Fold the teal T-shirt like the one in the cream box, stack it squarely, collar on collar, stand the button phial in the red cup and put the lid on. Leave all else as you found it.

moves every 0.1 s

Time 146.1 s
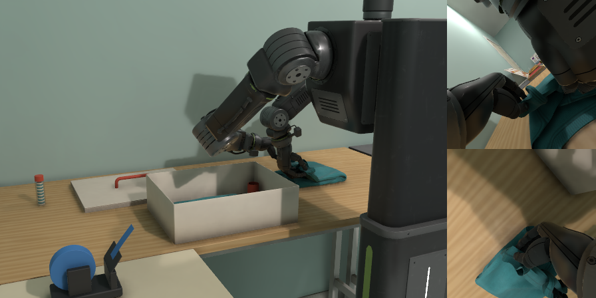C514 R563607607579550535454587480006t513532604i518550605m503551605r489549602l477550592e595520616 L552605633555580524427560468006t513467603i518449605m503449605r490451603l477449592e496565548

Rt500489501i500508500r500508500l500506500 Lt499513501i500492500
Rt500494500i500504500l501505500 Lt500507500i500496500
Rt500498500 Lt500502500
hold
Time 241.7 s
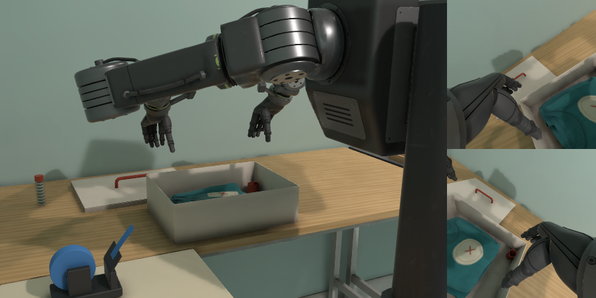C514 R527569565486598487460506591081t512489603i517585605m503589605r489591602l477588586e616511549 L462573548518598503543495410081t513510603i518412605m504410605r490410602l477415587e452525451

R553486506502500494500 L464495492499498507500
R555487506502499494500 L463497490498498507500
R556489506502498495500e547488494 L461498489499498507500
R557490507503496496500 L461499488499498505500
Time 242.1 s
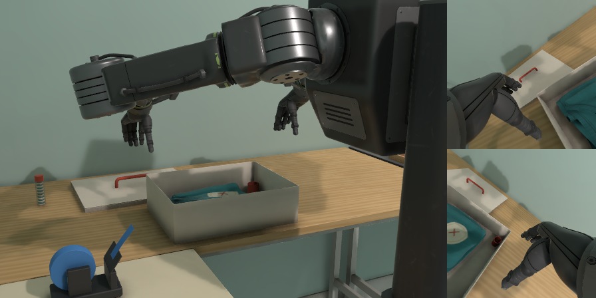C514 R546565568492599490459506591081t512489603i517585605m503589605r489591602l477588586e632507548 L449572545510599501545497411081t513510603i518412605m504410605r490410602l477415587e451523448

R558491507503495496500 L461500487499498505500
R558491507504494497500 L461502487499497504500
R557492506504494497500 L463503487500497504500
R555493506504494497500 L464504486500497504500
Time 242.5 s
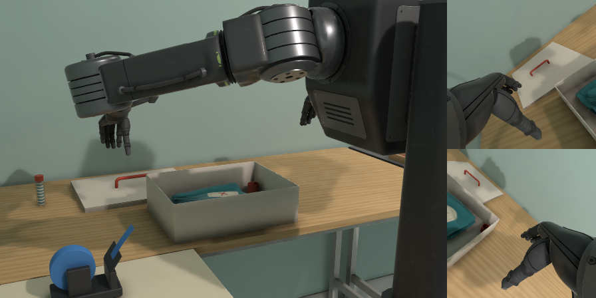C514 R565562571496600495453503588081t512489603i517585605m503589605r489591602l477588586e650505543 L435573541506600501548498412081t513510603i518412605m504410605r490410602l477415587e450522445

R552494506503494497500 L466505486500498504500
R548495505503494498500e539495476 L467505487499498504500e500502497
R544496505502495498500 L470505488e499498498
R541497504502496498500 L473505489500498503500
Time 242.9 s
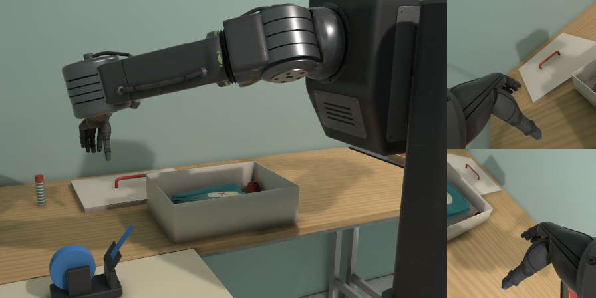C514 R581561573498600498447501585081t512489603i517585605m503589605r489591602l477588586e665504534 L424575537502600500550499413081t513510603i518412605m504410605r490410602l477415587e450522443

R536497503502496498500 L476505489500498503500
R531498503502497499500 L480505491
R520499501 L487504493
R510499500 L494501497500500501500
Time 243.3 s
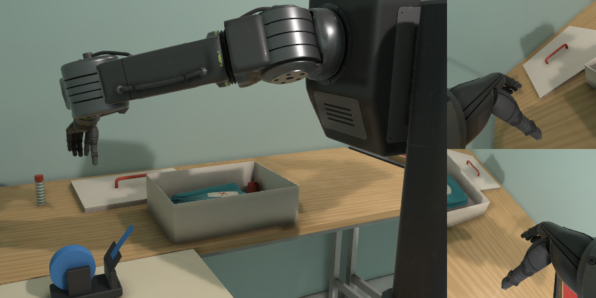C514 R591560574499600500445500583081t512489603i517585605m503589605r489591602l477588586e673504527 L417576534500600500551500414081t513510603i518412605m504410605r490410602l477415587e449522442

hold
hold
L501499499
hold
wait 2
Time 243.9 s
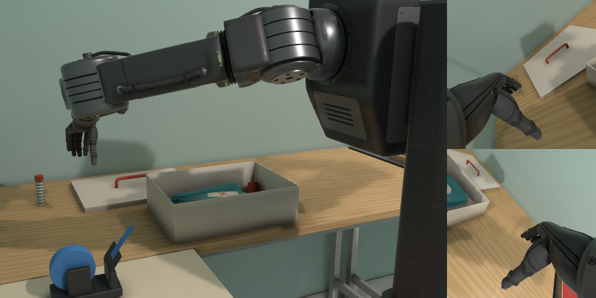C514 R591560574500600500445500583081t512489603i517585605m503589605r489591602l477588586e674504527 L417576534500600500551500414081t513510603i518412605m504410605r490410602l477415587e449522442

R500500499 L500500499
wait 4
Lr500501500
Li501499500r500517501l499503501
Lm501500500r500544489l502529503
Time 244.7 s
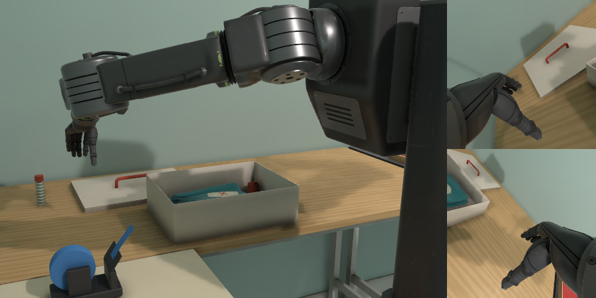C514 R591561574500600500445500583081t512489603i517585605m503589605r489591602l477588586e674504527 L417577534500600500551500414081t513510603i518412604m504410605r490415603l477416588e449522442

Li502499500r502552463l505549487
Lm501500500r502533455l505543465
Lr501510467l502520462
Lr500500487l500502478
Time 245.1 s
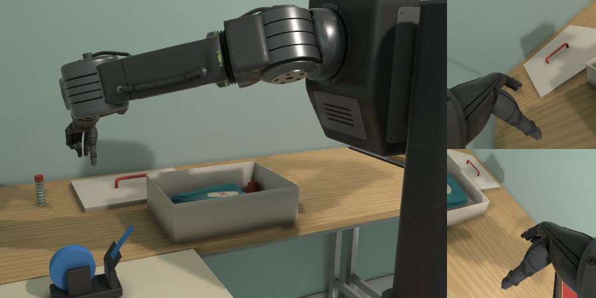C514 R591561574500600500445500583081t512489603i517585605m503589605r489591602l477588586e674504527 L417577534500600500551500414081t513510603i520411604m505410605r491466559l482468559e449522442

Ll501499492
Ll501500497
B504499502
B512497506
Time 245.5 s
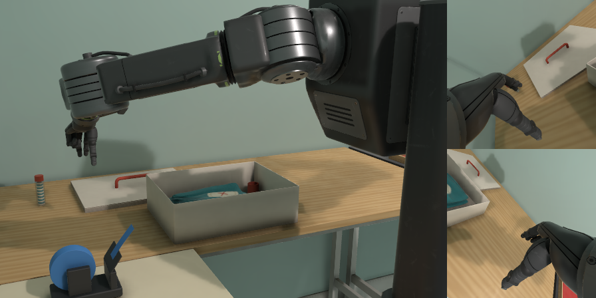C514 R590560574500600500445500583081t512489603i517585605m503589605r489591602l477588586e673504528 L417576534500600500551500414081t513510603i520411604m505410605r491466556l482467551e449522442

B521495510
L500501502 B528493513
B535492516
B542491519
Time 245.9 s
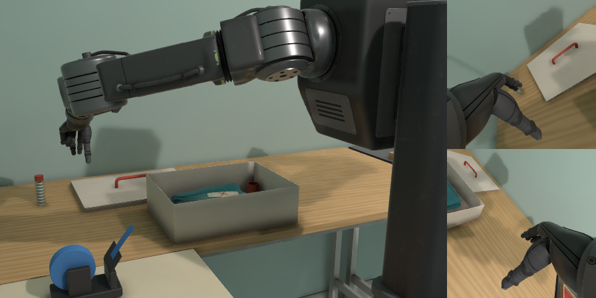C514 R583561587500600500441500581081t512489603i517585605m503589605r489591602l477588586e667504543 L411577539500600500554500416081t513510603i520411604m505410605r491466556l482467550e447522449

B548489522
B551488524
B554488525
B555488526
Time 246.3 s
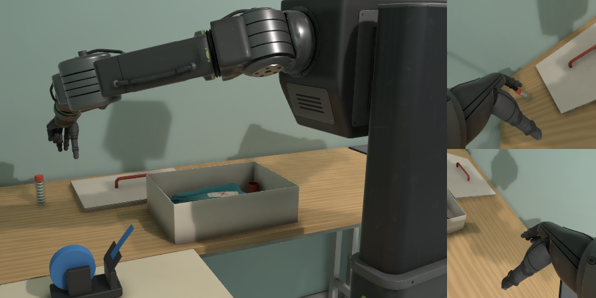C514 R567561609500600500436500577081t512489603i517585605m503589605r489591602l477588586e655504571 L399577549500600500560500420081t513510603i520411604m505410605r491466556l482467550e441522462

B555488526
B554488525
B552488524
B548489523
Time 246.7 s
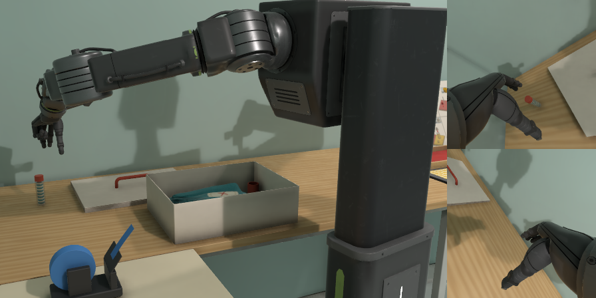C514 R549561631500600500430500572081t512489603i517585605m503589605r489591602l477588586e639504600 L385577559500600500566500425081t513510603i520411604m505410605r491466556l482467550e435522474

B542490520
B536492517
B529493513
B521495510
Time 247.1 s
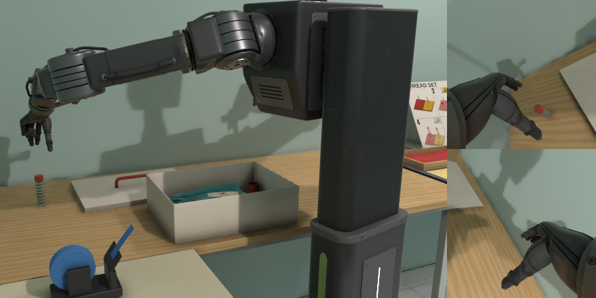C514 R535561646500600500426500568081t512489603i517585605m503589605r489591602l477588586e627504620 L376577565500600500570500429081t513510603i520411604m505410605r491466556l482467550e429521483

B513497506
hold
hold
Li500501500 B500500500
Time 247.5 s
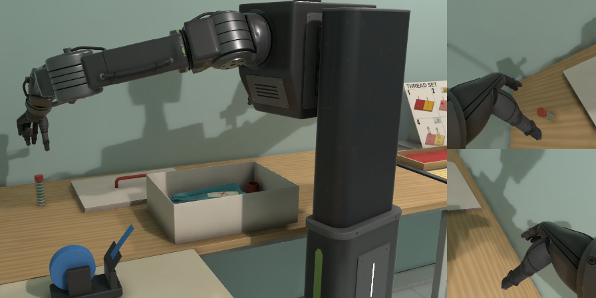C514 R532560649500600500426500567081t512489603i517585605m503589605r489591602l477588586e625504623 L374577566500600500571500429081t513510603i520411604m505410605r491466556l482467550e428521484

L500502499t500494501i500506501m500506500
L499507501t500489501i500511501m500512500
L498511501t500489501i500509500m500512500
L499511500t500488500m500512500
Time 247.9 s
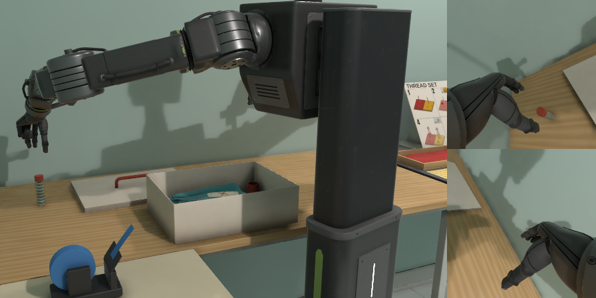C514 R532561649500600500426500567081t512489603i517585605m503589605r489591602l477588586e624504624 L373578566500600500571500430065t513500605i520424607m505421605r491466556l482467550e428522485

L499512498t500488500i500506499m500512500
L499514498t500490500i500509499m500510500
L498516499t500495500i500508500m500505500
L497517500500499500500t500497500i500504500m500502500
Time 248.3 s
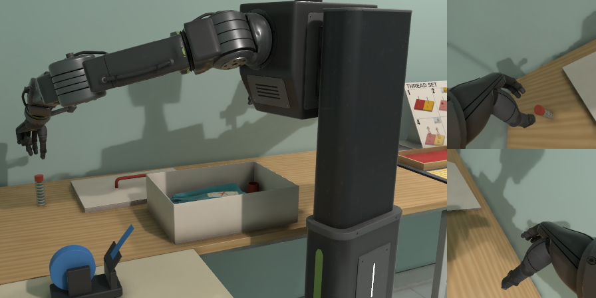C514 R532560649500600500426500567081t512489603i517585605m503589605r489591602l477588586e624504624 L373583566500600500571500429043t513489605i520433605m505433605r491466556l482467550e429524487

L498518500t500497500m500502500r500500499
L499518499t500492499i500503499m500505499r500500498l500500498
L500518499t500499500i500501500m500501500r501500500l500500499
L501517499t500502500m500499500r500500501
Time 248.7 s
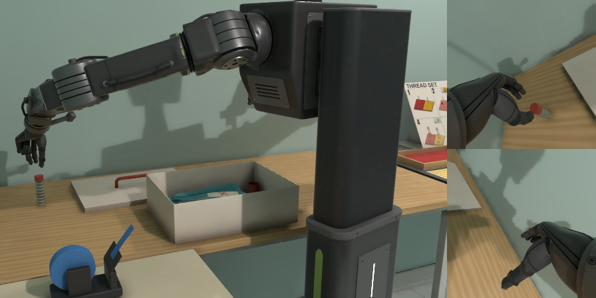C514 R532561649500600500426500567081t512489603i517585605m503589605r489591602l477588586e624504624 L372590566500600500571500430035t513483604i520435605m505437605r492466555l482467549e429527489

L501517499r500500501l500500501
L501516499
L500515500
L501514500
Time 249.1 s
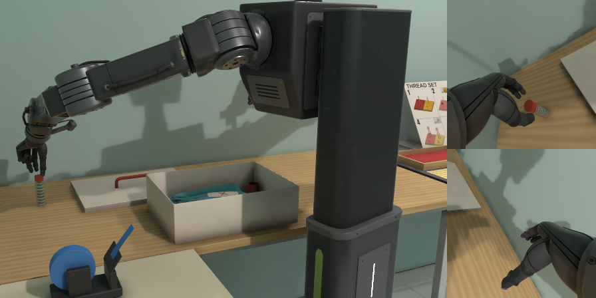C514 R532561649500600500426500567081t512489603i517585605m503589605r489591602l477588586e624504624 L372596566500600500571500430040t513487604i520435606m505435605r492466555l482467550e430530491

L501512499
L501509499
L501505499
hold
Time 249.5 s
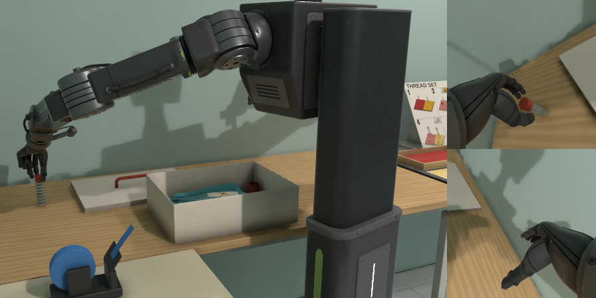C514 R532561649500600500426500567081t512489603i517585605m503589605r489591602l477588586e624504624 L372599566500600500571500430040t513487604i520435606m505435605r492466555l482467550e431532492

hold
hold
L500499500t500497500i500503500m500503500
Lt500495500m500502500
Lt500498500
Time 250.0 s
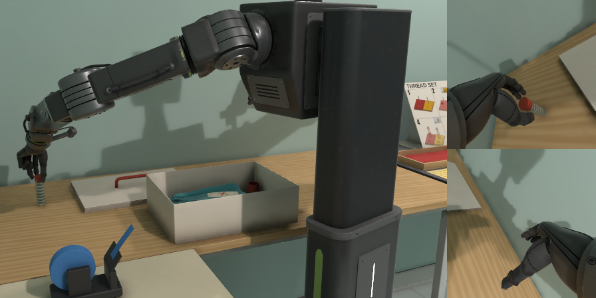C514 R532561649500600500426500567081t512489603i517585605m503589605r489591602l477588586e624504624 L372600566500600500571500430035t513485605i520437606m505437605r492466555l482467550e431532493

Lt500499500i500501500
Lt500494499i500504499m500504499r500500499l500500499
Lt500498500i500503500m501502500r500501500l501500500
Lt500498500r500501500
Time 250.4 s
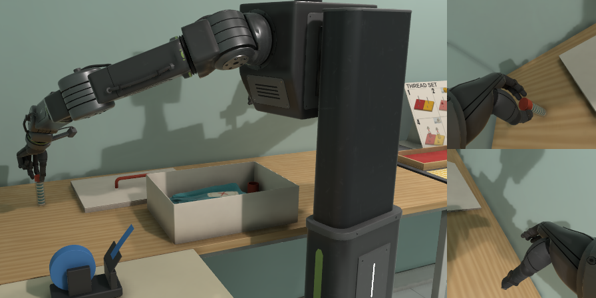C514 R532561649500600500426500567081t512489603i517585605m503589605r489591602l477588586e624504624 L371600566500600500571500430029t513481604i520440605m505439605r492467555l482467550e431532493

Lt500494499i500503500m500503500r500500499l500500499
Lt500497500m500504500r500499500l500500501
Lt500497500m500502500l500500501
Lt500501500m500501500
Lt500499500i500501500m500501500
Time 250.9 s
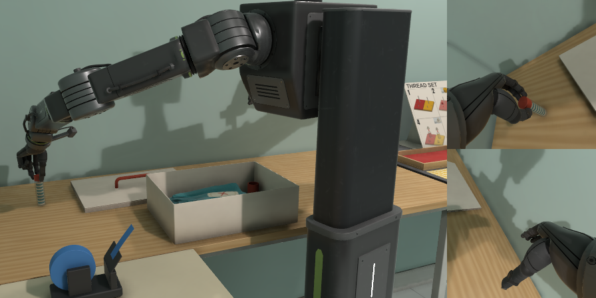C514 R532561649500600500426500567081t512489603i517585605m503589605r489591602l477588586e624504624 L371600566500600500571500430022t513478604i520443605m505442605r492466555l482467550e431532493

Lt500494498i500504499m500504499r500500498l500500498
Lt500497500i500504500m500504500r500501500l500500499
Lt500502501i500499501m500504501r500500501
Lt500498500i499500500m499500500r500500501
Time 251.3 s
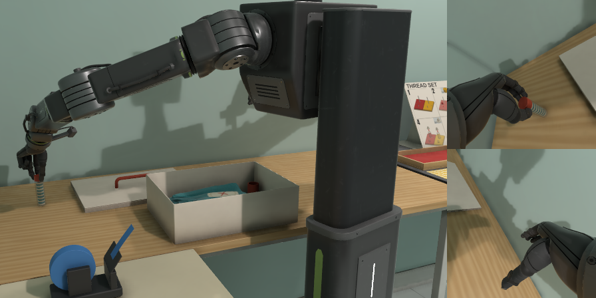C514 R532561649500600500426500567081t512489603i517585605m503589605r489591602l477588586e624504624 L371600566500600500571500430021t513478605i520444606m505445606r492466555l482467549e431532493

Lt501491498i499503499m500501499r500499498l500500499
Lt501490497r500500497l501500498
L501500500t500494498i500503499
Lt500494499i500504499m500503499r500500498l501499498
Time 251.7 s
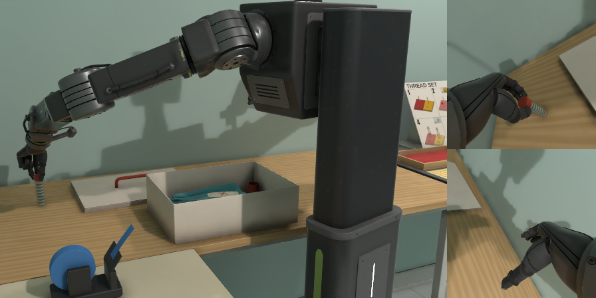C514 R532561649500600500426500567081t512489603i517585605m503589605r489591602l477588586e624504624 L371600566500600500571500430018t513475604i520444605m505444605r492466553l483467548e431532493

Lt500494499r500500498l500500498
Lt501492498i500505499m500505498r500500498l500500498
Lt501491498r500500498l500500498
Li499505499r500500498
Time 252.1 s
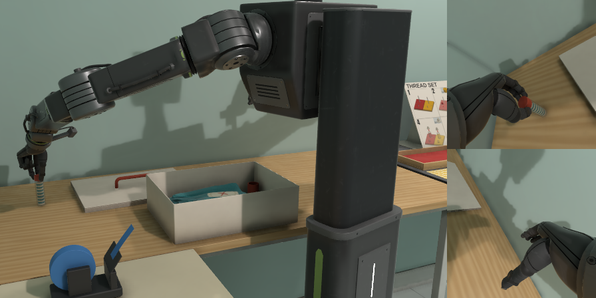C514 R532561649500600500426500567081t512489603i517585605m503589605r489591602l477588586e624504624 L372600566500600500571500430018t513475604i520445605m506445605r492466550l482467545e431532493

Lr500500498l500499498
Lt501490498i499505499r500499498
Lt501490497
Ll500499499
L501497499t501489497i499506499m499505499r499499499
L501492499i499506498
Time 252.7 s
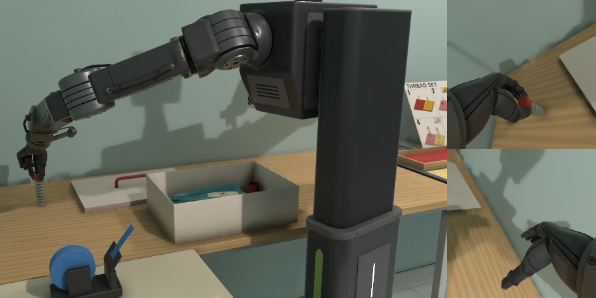C514 R532561649500600500426500567081t512489603i517585605m503589605r489591602l477588586e624504624 L372600566500600500571500430018t513475604i520445605m505445605r492465548l482465543e431532493

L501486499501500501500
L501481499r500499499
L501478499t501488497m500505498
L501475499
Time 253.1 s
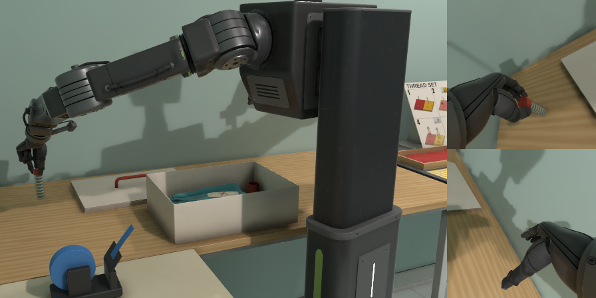C514 R532561649500600500426500567081t512489603i517585605m503589605r489591602l477588586e624504624 L371594566499600501572501430017t513475604i520445605m505445605r491464547l482465543e430530490

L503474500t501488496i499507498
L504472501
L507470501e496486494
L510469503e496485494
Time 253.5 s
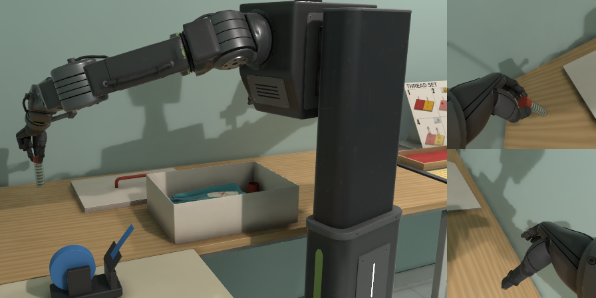C514 R532561649500600500426500567081t512489603i517585605m503589605r489591602l477588586e624504624 L373585566499600501572501430017t513475604i520445605m505445605r491464547l482465543e429526487

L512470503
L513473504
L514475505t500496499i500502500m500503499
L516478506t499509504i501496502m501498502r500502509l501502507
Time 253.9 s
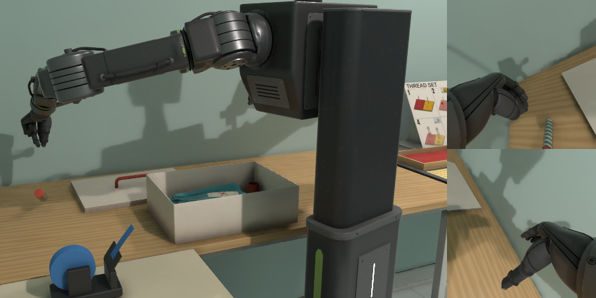C514 R532561649500600500426500567081t512489603i517585605m503589605r489591602l477588586e624504624 L377576568499600501572501430000t514463600i519452603m505451603r491464547l482465543e428522485

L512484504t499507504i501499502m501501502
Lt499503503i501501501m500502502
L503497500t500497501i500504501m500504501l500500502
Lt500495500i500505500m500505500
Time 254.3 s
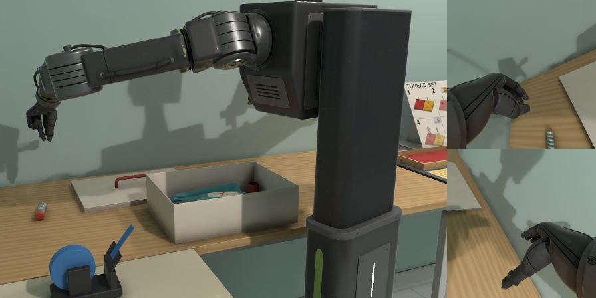C514 R532561649500600500426500567081t512489603i517585605m503589605r489591602l477588586e624504624 L379572569499600500572501430004t513469605i520451606m505452606r492466556l482467550e428520484

Lt500495500i500506500m500506500
L501499498500499500500t500505500i500497500m500496500
L501499493501497500500t500512500i500488500m500488500
L502500489503495499500t500517500i500486500m500485499
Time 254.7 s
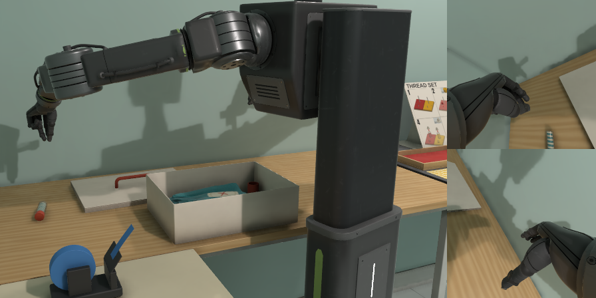C514 R532561649500600500426500567081t512489603i517585605m503589605r489591602l477588586e624504624 L379572569499600501572501431008t513471605i520450606m505450606r491466556l482467550e428520484

L502500485504493498500t500518500i500483500m500483500
L502501483504492498500t500514500i500487500m500486500
L502502481504491498500
L503503480505490498500
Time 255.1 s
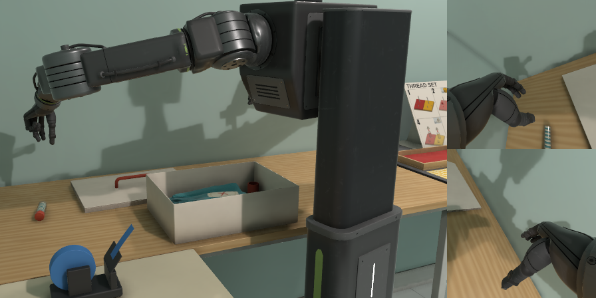C514 R532560649500600500426500567081t512489603i517585605m503589605r489591602l477588586e624504624 L380572564501600505578503438044t513489605i520433606m505432605r491466556l482467550e429520478

L503505480505489498500
L503505479506488497500
L503507478506488497500
L503508478506487497500
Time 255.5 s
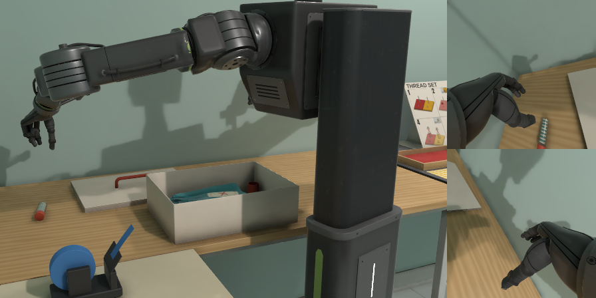C514 R532561649500600500426500567081t512489603i517585605m503589605r489591602l477588586e624504624 L381574557503599512586504449046t513490605i520432606m505431605r491466556l482467550e430519471

L503510479506486497500
L503511479507486497500
L503512480507486497500
L502513481507485497500
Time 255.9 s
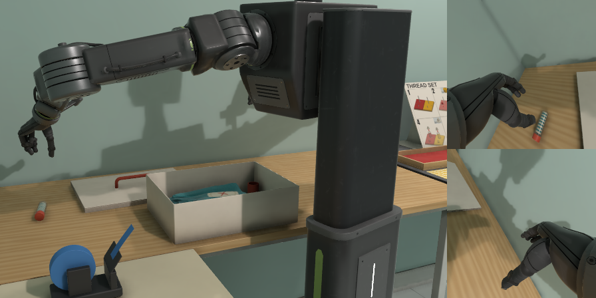C514 R532561649500600500426500567081t512489603i517585605m503589605r489591602l477588586e624504624 L382578550503598521593505465046t513490605i520432606m505431605r491466556l482467550e432518465

L502515482507485497500
L501516483507485497500
L501516485507485497500
L501516487507485496500
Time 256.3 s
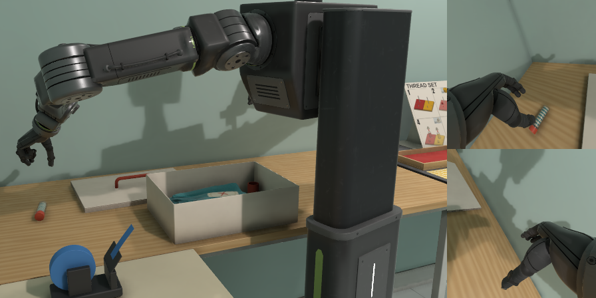C514 R532560649500600500426500567081t512489603i517585605m503589605r489591602l477588586e624504624 L382584545502596530598503482046t513490605i520432606m505431605r491466556l482467550e434519462

L501516489507485497500
L500517490507486497500
L500517492508487499500
L500518493509488500500
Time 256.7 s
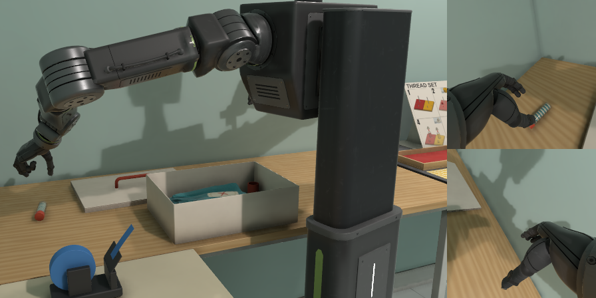C514 R532560649500600500426500567081t512489603i517585605m503589605r489591602l477588586e624504624 L382590542500592538600500500046t513490605i520432606m505431605r491466556l482467550e434520461

L501519494509489501500
L501521494509489501500
L501521495509490501500
L501521496508491501500
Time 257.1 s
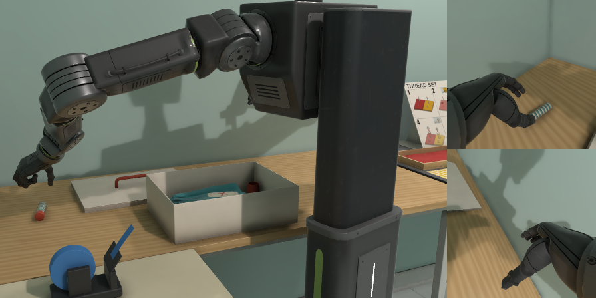C514 R532560649500600500426500567081t512489603i517585605m503589605r489591602l477588586e624504624 L381596540493588547599501513046t513490605i520432606m505431605r491466556l482467550e435524461

L500520496507492501500
L500519497507492501500
L500517497506493501500e501511506
L501514498505494501500
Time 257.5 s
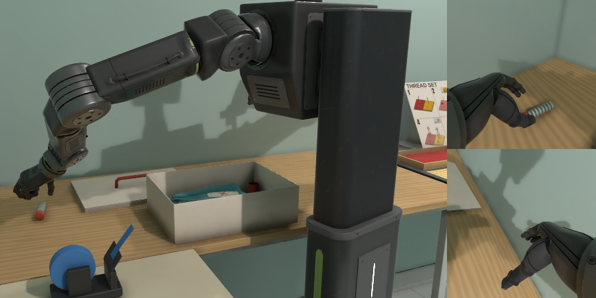C514 R532561649500600500426500567081t512489603i517585605m503589605r489591602l477588586e624504624 L381603539488583554598500522046t513490605i520432606m505431605r491466556l482467550e436529462

L501509499
hold
L501500499
hold
L501499499
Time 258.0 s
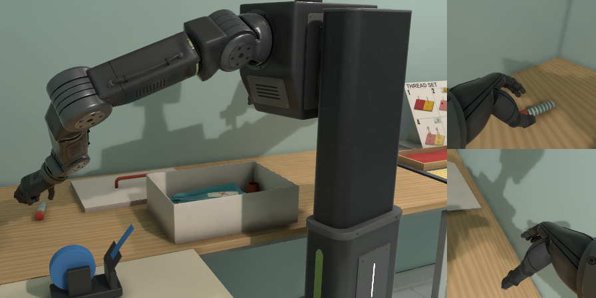C514 R532561649500600500426500567081t512489603i517585605m503589605r489591602l477588586e624504624 L381606539486582555597500525046t513490605i520432606m505431605r491466556l482467550e436530463

hold
hold
hold
L500499500
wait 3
L500502501t500497500i500503500m500503500
L500505502t500494499i500502499r500500499
L500508503t500498500i500502500m500502500r500501500
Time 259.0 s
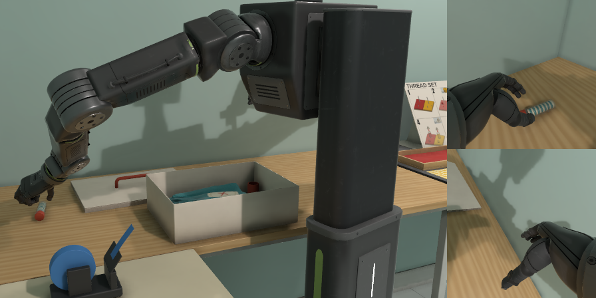C514 R532560649500600500426500567081t512489603i517585605m503589605r489591602l477588586e624504624 L381607540486582555597500525040t513486604i520434605m505433605r491466555l482467550e436531463

L500509504t500496500i500502500m500502500r500500499
L500510504t500501500i500501500m500501500r500500501
L500512504r500500501
L501513503i500499500r500500501
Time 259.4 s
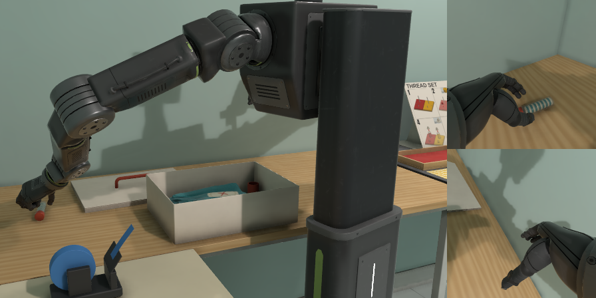C514 R532561649500600500426500567081t512489603i517585605m503589605r489591602l477588586e624504624 L380611542486582555597500525039t513487604i520435605m505435605r492466556l482467550e437534466

L500513502
L500512502r500500499
L500511501
L501510501
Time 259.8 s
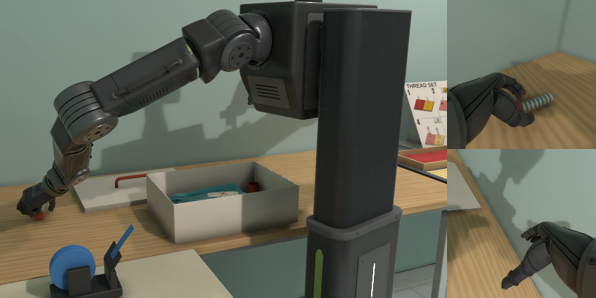C514 R532561649500600500426500567081t512489603i517585605m503589605r489591602l477588586e624504624 L380615542486582555597500525040t513487604i520434605m505435605r492466555l482467550e437537468

L501508501
L500505500
hold
hold
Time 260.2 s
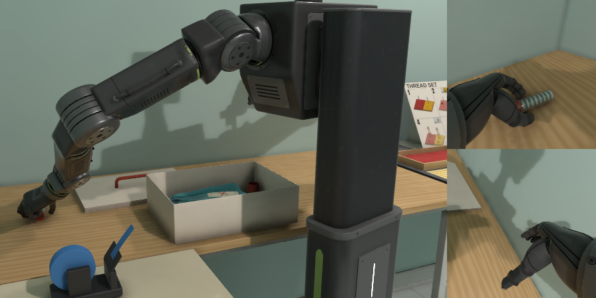C514 R532561649500600500426500567081t512489603i517585605m503589605r489591602l477588586e624504624 L380617543486582555597500525040t513487604i520434605m505435605r492466555l482467550e438539469

Lt500497500i500503500m500503500
Lt500495500i500505500m500505500
Li500505500m500505500
Lt500496500i500505500m500505500
Lt500496500i500505500m500505500
